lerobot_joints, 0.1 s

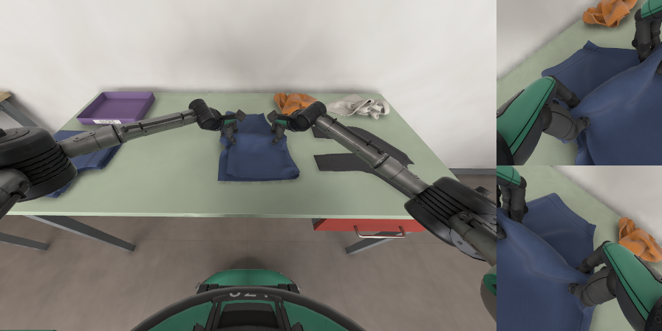R joints 55 34 -55 85 44 -56 37, 614 -100 839, -1 21 -98, 98 17 3, 3, tips 17 31 124, 21 49 125, 7 51 124, -12 44 120, -27 78 110. L joints 79 33 -90 82 53 -45 55, 617 54 838, -1 -20 -98, -98 18 -2, 4, tips 17 -32 124, 22 -51 126, 7 -51 124, -12 -47 121, -27 -49 109. Torso joints 253. Base. Head 0 46. Camera 129 0 1299, 61 0 -79, 0 -100 0
{"right_j1.pos": 55.0, "right_j2.pos": 33.8, "right_j3.pos": -55.2, "right_j4.pos": 85.3, "right_j5.pos": 44.2, "right_j6.pos": -55.6, "right_j7.pos": 36.7, "right_grip.pos": 4, "right_thumb_x.pos": 16.8, "right_thumb_y.pos": 31.4, "right_thumb_z.pos": 123.9, "right_index_x.pos": 21.3, "right_index_y.pos": 49.0, "right_index_z.pos": 125.2, "right_middle_x.pos": 6.6, "right_middle_y.pos": 50.6, "right_middle_z.pos": 123.5, "right_ring_x.pos": -12.1, "right_ring_y.pos": 44.3, "right_ring_z.pos": 120.3, "right_little_x.pos": -27.2, "right_little_y.pos": 78.4, "right_little_z.pos": 109.6, "left_j1.pos": 79.0, "left_j2.pos": 32.9, "left_j3.pos": -89.6, "left_j4.pos": 82.0, "left_j5.pos": 53.1, "left_j6.pos": -44.6, "left_j7.pos": 55.4, "left_grip.pos": 4, "left_thumb_x.pos": 16.9, "left_thumb_y.pos": -32.2, "left_thumb_z.pos": 123.9, "left_index_x.pos": 22.0, "left_index_y.pos": -51.2, "left_index_z.pos": 126.0, "left_middle_x.pos": 6.9, "left_middle_y.pos": -50.7, "left_middle_z.pos": 124.2, "left_ring_x.pos": -11.8, "left_ring_y.pos": -46.6, "left_ring_z.pos": 121.2, "left_little_x.pos": -27.3, "left_little_y.pos": -48.7, "left_little_z.pos": 109.4, "t1.pos": 253.4, "forward.pos": 0.0, "left.pos": 0.0, "turn_left.pos": 0.0, "pan.pos": -0.1, "tilt.pos": 45.8}

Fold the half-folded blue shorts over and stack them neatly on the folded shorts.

{"right_j1.pos": 56.0, "right_j2.pos": 34.1, "right_j3.pos": -54.6, "right_j4.pos": 86.5, "right_j5.pos": 44.9, "right_j6.pos": -57.6, "right_j7.pos": 36.8, "right_grip.pos": 0, "right_thumb_x.pos": 20.4, "right_thumb_y.pos": 73.4, "right_thumb_z.pos": 101.9, "right_index_x.pos": 17.9, "right_index_y.pos": 23.9, "right_index_z.pos": 111.1, "right_middle_x.pos": 5.3, "right_middle_y.pos": 41.4, "right_middle_z.pos": 118.6, "right_ring_x.pos": -11.6, "right_ring_y.pos": 42.2, "right_ring_z.pos": 119.1, "right_little_x.pos": -27.0, "right_little_y.pos": 78.2, "right_little_z.pos": 109.6, "left_j1.pos": 80.1, "left_j2.pos": 33.4, "left_j3.pos": -88.9, "left_j4.pos": 83.2, "left_j5.pos": 54.3, "left_j6.pos": -46.1, "left_j7.pos": 54.8, "left_grip.pos": 0, "left_thumb_x.pos": 21.3, "left_thumb_y.pos": -75.4, "left_thumb_z.pos": 100.7, "left_index_x.pos": 17.8, "left_index_y.pos": -23.7, "left_index_z.pos": 111.4, "left_middle_x.pos": 5.1, "left_middle_y.pos": -40.9, "left_middle_z.pos": 119.1, "left_ring_x.pos": -11.2, "left_ring_y.pos": -42.8, "left_ring_z.pos": 118.5, "left_little_x.pos": -27.6, "left_little_y.pos": -48.7, "left_little_z.pos": 109.3, "t1.pos": 253.5, "forward.pos": 0.0, "left.pos": 0.2, "turn_left.pos": 0.0, "pan.pos": 0.0, "tilt.pos": 45.8}
